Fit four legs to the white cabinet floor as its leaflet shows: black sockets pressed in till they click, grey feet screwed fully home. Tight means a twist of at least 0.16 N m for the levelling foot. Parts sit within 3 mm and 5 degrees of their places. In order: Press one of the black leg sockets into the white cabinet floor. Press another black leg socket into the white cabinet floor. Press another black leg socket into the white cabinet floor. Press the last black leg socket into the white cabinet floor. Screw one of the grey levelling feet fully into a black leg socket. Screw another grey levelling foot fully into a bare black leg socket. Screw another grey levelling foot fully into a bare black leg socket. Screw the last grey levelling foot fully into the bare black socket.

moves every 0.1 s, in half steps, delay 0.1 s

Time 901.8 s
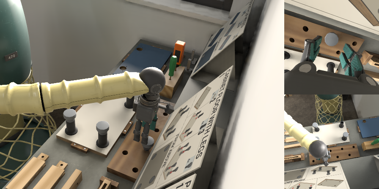C539 R521695432500600500461500408065e404641406

R514514500
R509510499
R506506498
hold
hold
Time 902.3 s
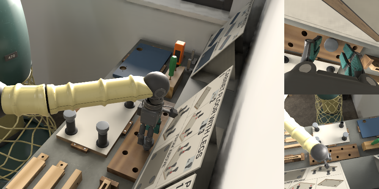C539 R523698432500600500461500408065e406643408

hold
hold
R498510501
R498520501500498500500
R500530500
R500532500
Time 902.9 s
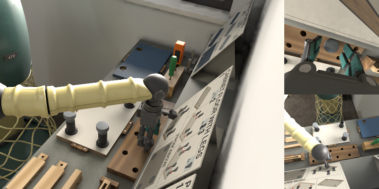C539 R523701432500600500462500408065e406644408

R501526502
R500514500500500500460
R498506501500500500460
R498502501500500500460
R500500500500500500460
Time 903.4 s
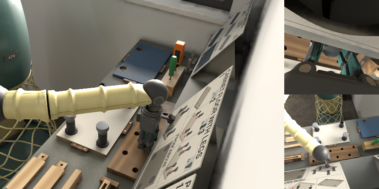C539 R523705432500600500462500408045e406646407

R500500500500500500490
R500500500500500500490
R500500500500500500490
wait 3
R501490502
R501480502
R498466501
R496458505
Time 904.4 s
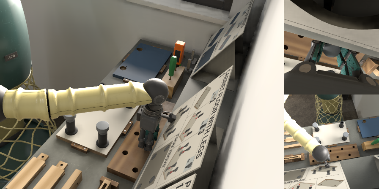C539 R523703432500600500462500408045e406644408

R486460522
R474466546
R462470567500492500500e486488488
R452472581500482500500e486490488
R450476588501476502500e489490491
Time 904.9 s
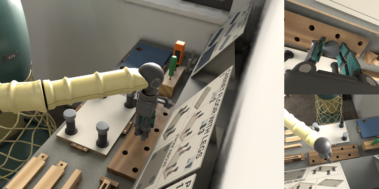C539 R517693443501600500465500406045e402639405

R451476589501470502500e495490496
R450478588501468502500
R450480588501468502500
R450480588501466502500
R451482589501466502500
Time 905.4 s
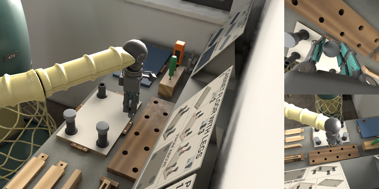C539 R503687467501600500493500400045e401636405

R450486588501468502500
R448486589501468502500e511494512
R451486589501466502500e517498517
R451486589501466502500e520496520
R451490589500468500500e522494524
